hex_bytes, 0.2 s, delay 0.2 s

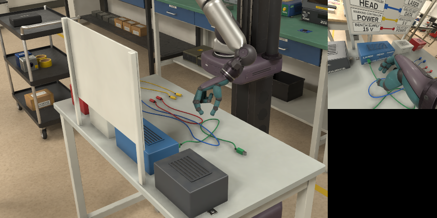R 120 684 1339, -13 92 -38, -98 -6 19, 23, tips 15 28 124, 24 66 125, 6 66 125, -10 40 66, -21 39 59. Base. Camera 825, -2 45 89, 100 5 0

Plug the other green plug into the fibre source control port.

8406FA86A83082A525C21800800800800800800800800800800800800800800800800800800
